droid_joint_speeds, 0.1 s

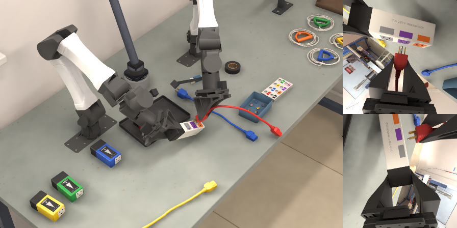R joints 5 -28 148 11 73 65, 345 -187 104, 69 35 -63, 47 45 76, 48. L joints 47 20 92 29 93 56, 379 -81 111, 47 -43 -77, -4 86 -50, 27. Camera 1185 -1160 1387, -48 55 -68, 76 65 -2

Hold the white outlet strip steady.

[0.00, 0.00, 0.00, 0.00, 0.00, 0.00, 0.50, 0.02, 0.04, 0.03, -0.05, 0.00, 0.01, 0.77]
